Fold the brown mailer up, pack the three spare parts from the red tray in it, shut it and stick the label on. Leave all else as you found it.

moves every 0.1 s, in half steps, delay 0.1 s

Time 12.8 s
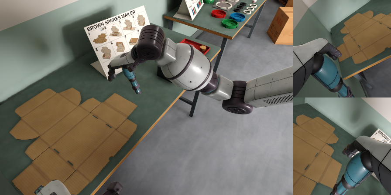C547 R475634398499600500418499558119t521486652i530630654m506630655e593643385 L449638282499600500581500442119t521513652i530370654m506370654e532654203

hold
B500498500
B498493499
B496487499
B495480498
B494474498
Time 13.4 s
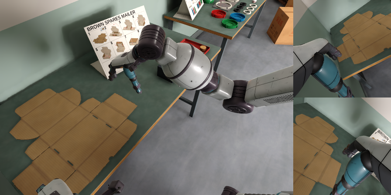C547 R477635399500600501418500558119t521486652i530630654m506630655e595643386 L451639283500600500581500442119t521513652i530370654m506370654e534654205

B492468497
B491465497
B490463496
B490463496
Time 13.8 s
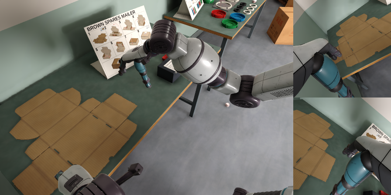C547 R487635409500600500419499558119t521486652i530630654m506630655e605643394 L460639293499600500581500441119t521513652i530370654m506370654e543654214

B490463497
B491465497
B492469497
B494474497
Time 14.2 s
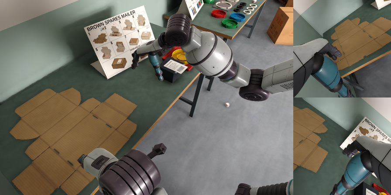C547 R501634419499600500419499559119t521486652i530630654m506630655e618643404 L473638304499600500580500440119t521513652i530370654m506370654e554654224

B495479498
B497486499
B498493500
hold
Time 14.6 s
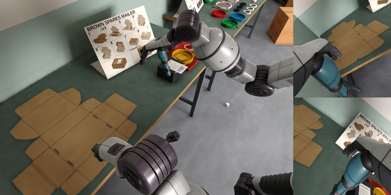C547 R509634426499600500420499560119t521486652i530630654m506630655e626643410 L480638311499600499580500440119t521513652i530370654m506370654e561654230

hold
hold
hold
hold
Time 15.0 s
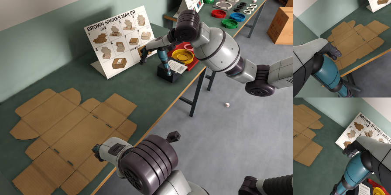C547 R509634426499600500420499560119t521486652i530630654m506630655e626643410 L480638311499600500580500440119t521513652i530370654m506370654e561654230

R472506495499500497500 L460502508499500497500
R443512488496500494500 L415506515497500495500
R421518483494500494500 L386510520496500494500
R421522483496500492500e442474504 L386516520496500494500
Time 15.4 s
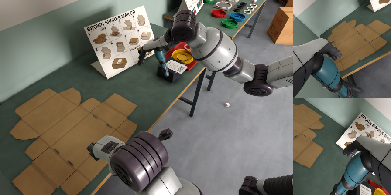C547 R504635425501600499420501560119t521486652i530630654m506630655e621642409 L473638312501600499580499440119t521514652i530370654m506370654e555653233

R428522483496500494500e450466520 L393514520496500494500
R433520487497500495500e450464518 L395512519497498495500
R435526486495500496500e454464519 L395514519497498497500
R432530484495500496500e459456531 L395522521497500497500
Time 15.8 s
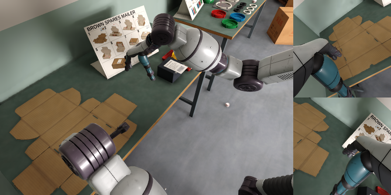C547 R489640422506600496420508559119t521486652i530630654m506630655e609635411 L451641316506600495580492440119t521514652i530370654m506370654e538648240

R432534489495500496500e461454531 L393526520497500497500
R434536489495500496500e459454523 L393528520497500497500
R439540487495500496500e458460514 L397532520497500497500
R441540487497500497500e454470498 L400534518497500497500
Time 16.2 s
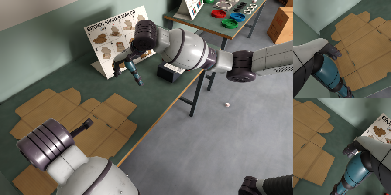C547 R476646418511599493420513559119t521486652i530630654m506630655e600626416 L430646320510599492579487441119t521514652i530370654m506370654e525641248

R443546488497500497500 L402542517497498497500
R443550488496500499500 L400544516499498497500
R447554489496500499500 L404550518498500499500
R451558489497500497500 L408556519498500499500
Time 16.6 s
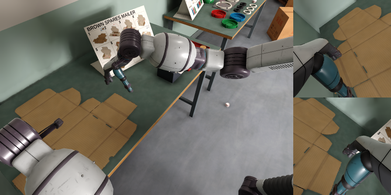C547 R464655416514598490421517559119t521486652i530630654m506630655e590621413 L410654323514598490579482441119t521514652i530370654m506370654e513633257

R455558490497500497500 L412562518496500499500
R459556491 L419560516498498499500
R475540494500500500500 L449540509
L480518504499500502500
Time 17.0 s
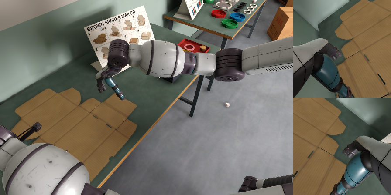C547 R455666414517598488421521558119t521486652i530630654m506630655e582619406 L392666326518598488578478442119t521514652i530370654m506370654e502622268

hold
R504498501499500502500
R502502501
L500504500
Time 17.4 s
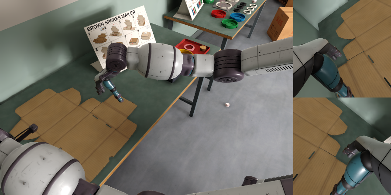C547 R454668413517598488421521558119t521486652i530630654m506630655e581618405 L390668326517598487579479442119t521514652i530370654m506370654e501621269

hold
hold
R498500499 L498500499
hold
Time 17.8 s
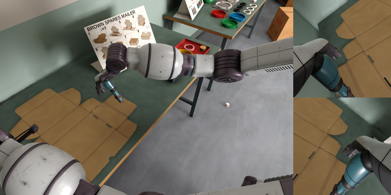C547 R454669413517598487421521558119t521486652i530630654m506630655e581619405 L390668326517598487579479442119t521514652i530370654m506370654e501621269

L498502499
hold
hold
hold
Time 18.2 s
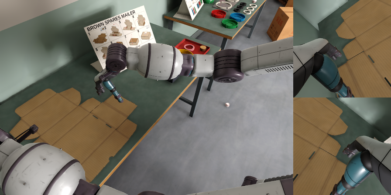C547 R453669413517598487421521558119t521486652i530630654m506630655e580618405 L389668326517598487579479442119t521514652i530370654m506370654e501621269

hold
Re497514476
Re495524456
R499502496e492528447
Re491524449
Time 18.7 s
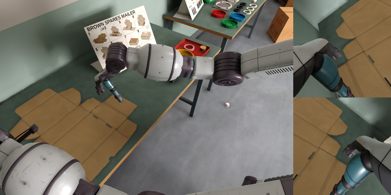C547 R453669413517598487421521558119t521486652i530630654m506630655e580621400 L389668326517598487579479442119t521514652i530370654m506370654e501621269

Re492518460
hold
hold
R500502500
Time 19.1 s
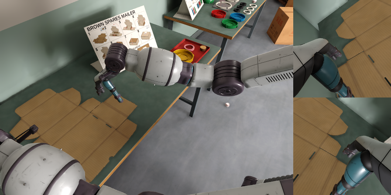C547 R453668413517598487421521558119t521486652i530630654m506630655e579624393 L389668326517598488579479442119t521514652i530370654m506370654e501621269

hold
hold
R499528497e505496512 L501530498
R497554497e509492526 L501556498
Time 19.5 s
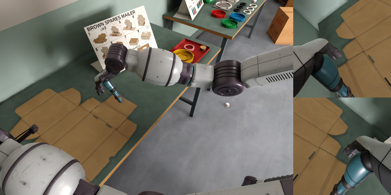C547 R453669413517598487421521558119t521486652i530630654m506630655e579624393 L389668326517598487579479442119t521514652i530370654m506370654e501621269

R500558500e509494526 L503558499
R499536502e507496519 L500534500
R500516500e504496508 L500516500
R504518499 L503518497
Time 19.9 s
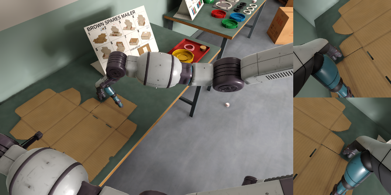C547 R453677413517598488421521558119t521486652i530630654m506629654e580623397 L389677326517598487579479442119t521514652i530370654m506370654e502622270

R505520497m500502500
hold
hold
R499516502 Lm500502501
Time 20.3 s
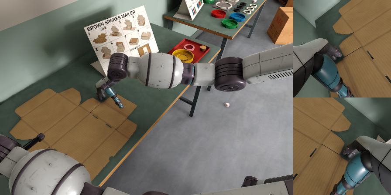C547 R453678412515598489421518558119t521486652i530630654m506631654e581623397 L390678326515598488579481442119t521514652i530370654m506368654e503623270

L500512500
R505514497m500501502 L503510497
R511510493 L511508493
R516506488 L516504488m500503502
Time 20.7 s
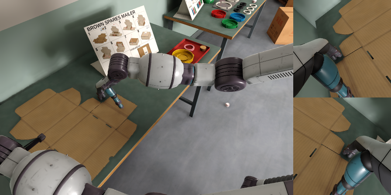C547 R453678412514598490421518558119t521486652i530630654m506630654e581624397 L390678326514598489579482442119t521514652i530370654m506368654e503623269

R519504487 L519502485
R528504484m500495502 L526502483m501506502
R542504482m501493502 L540504481m501506502
R559504481m501493501 L559504481m501505501
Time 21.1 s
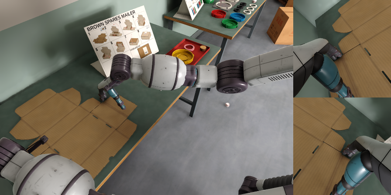C547 R457678410515598489421518558119t521486652i530630654m506635654e585627398 L394678323515598488579481442119t521514652i530370654m506368655e506627265

R575506482m500493501 L574504480m500505501
R585506485m500494501 L585506485
R587506492 L587504490
R586506500m499497500e575530522 L586506500m500501500
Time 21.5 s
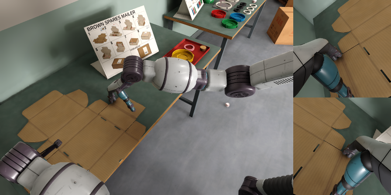C547 R470677406515598489421519558119t521486652i530630654m507629655e597635399 L407678320515598488579481442119t521514652i530370654m506372655e516636256

R586506507m499499500 L586506507e555538480
R586506515 L586506515m500500499
R586506521m499501500 L586506521m500499499
R584506527m499501500 L584504527m501499500
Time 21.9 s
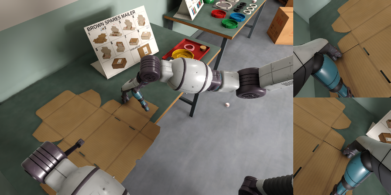C547 R487677407515598488421519558119t521486652i530630654m506627655e613641404 L424678321515598488579481442119t521514652i530370654m505372655e527644251

R582506533m499501499 L582504533m501499500
R580506538m499501499 L580506538m501499500
R578506544m500501500 L576506543
R575506549m500501500 L575506549
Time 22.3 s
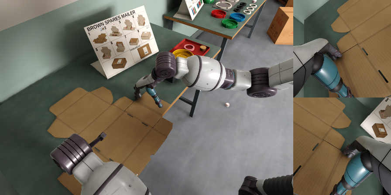C547 R503677414515598488421519558119t521486652i530630654m505629654e628644408 L439678327515598488579481442119t521514652i530370654m506370654e537649250

R571506552m500501500e567494532 L571506552m501500501
R564506550 L566506550
R554506547 L557506545
R542506539m499500501 L545506537
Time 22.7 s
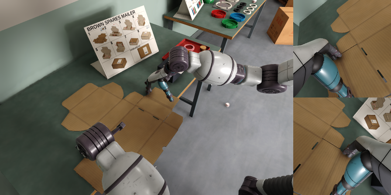C547 R516678423516598488421520558119t521486652i530630654m506630654e641644414 L453678337515598488579481442119t521514652i530370654m506370654e543653253

R532506531 L533506529
R521506519 L521506519
R512506510 L512506510
hold
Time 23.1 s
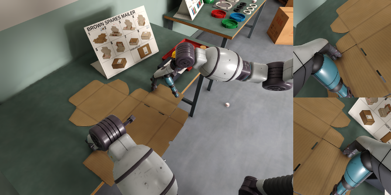C547 R523677429516598488421520558119t521486652i530630654m506631654e648643417 L460678343515598488579481442119t521514652i530370654m506370654e546654256

hold
R494482492499494497500 L486472498504496487500
R489460482498488499500 L472442495508492475500
R480450471499482502500 L461430496512488468500
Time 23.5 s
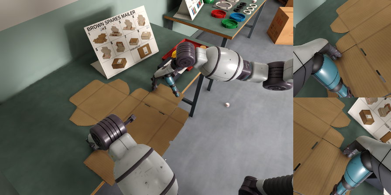C547 R523677429516598488420520557119t521486652i530630654m505631654e648643417 L460677343518598489579479443119t521514652i530370654m506369655e546654257

R479464462499478504500 L465448497513486464500
R481480456499474504500m501500500 L470466497516486463500m499500500
R482482457501474504500 L471470499515486465500
R482486457501474504500 L473476500515486465500
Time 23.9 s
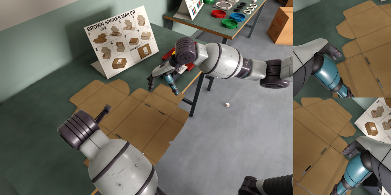C547 R519669422515598491412518544119t521486652i530630654m505630655e645641419 L454665343540592501578467447119t521514652i530370654m506370655e536650266

R482492457498476506500 L473480500515484465500
R482496457498476506500 L473484500515484467500
R483498455499474504500 L475488500515486467500
R483498455501474504500 L477490501515486467500e469478513
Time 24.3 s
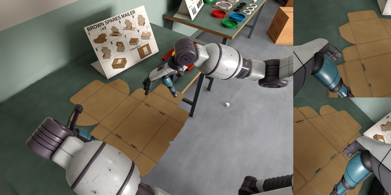C547 R516666413513599494405514528119t521486652i530630654m506631655e643641419 L449660343560578516574454451119t521514652i530370654m506370655e530646273

R482498457500476506500 L477490499515486467500e463476486
R483502455500476506500 L477492499515484467500e460474466
R483502455499474504500 L480496498515484465500e462474463
R481502454499474504500 L479498500515484465500e465476464
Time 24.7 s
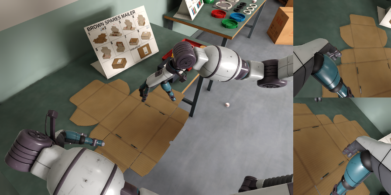C547 R512666405511599497401511511119t521486652i530630654m506631655e641641419 L445657344574560530566443452119t521514652i530370654m506370655e523641272

R482506457498474506500 L479500500515484465500e472480474
R484510457500476506500 L479502500515484467500e477484480
R484510457500476506500 L480502502517484468500e482486490
R485512455501476504500 L481504500515484467500
